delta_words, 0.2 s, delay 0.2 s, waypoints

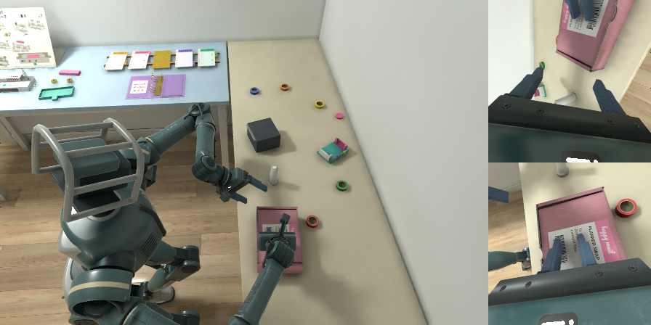R 102 1010 537, 2 70 71, 100 -1 -2, 28. L 32 948 646, 75 66 -2, -66 75 2, 90. Base. Camera 1090, 0 77 64, 100 0 0

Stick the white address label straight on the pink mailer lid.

R left 16 up 37 near 33 tipnear 1 tipleft 1 open 40 L right 1 up 40 away 42 tipnear 9 tipleft 5 B500500500
